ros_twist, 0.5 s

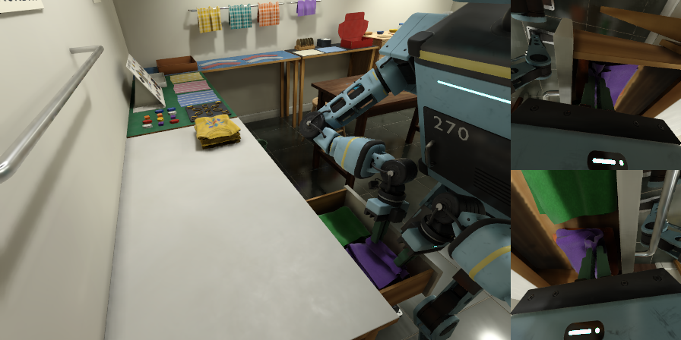R 255 -38 734, 24 18 -95, -97 -1 -25, 6. L 252 51 736, 24 -18 -95, 97 1 25, 6. Base. Camera 730 351 1349, -24 -79 -56, -95 32 -5

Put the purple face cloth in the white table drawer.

right_twist: {linear: {x: -0.005, y: 0.001, z: -0.016}, angular: {x: -0.01, y: 0.09, z: -0.01}}
right_gripper: {position: 0.004}
left_twist: {linear: {x: -0.005, y: -0.001, z: -0.017}, angular: {x: -0.01, y: 0.10, z: 0.00}}
left_gripper: {position: 0.005}
cmd_vel: {linear: {x: 0.000, y: 0.000}, angular: {z: 0.000}}
